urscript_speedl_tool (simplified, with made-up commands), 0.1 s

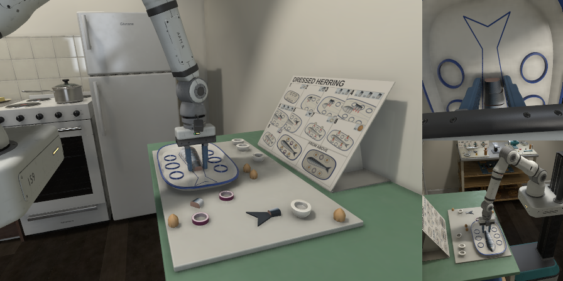R -54 295 716, 1 100 0, -96 1 -28, 36. Camera 327, -1 29 96, 100 4 0

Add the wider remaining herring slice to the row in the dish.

speedl(in_tool([0.000, 0.000, 0.000, 0.00, 0.00, 0.00]), a=5)
rq_move(163)
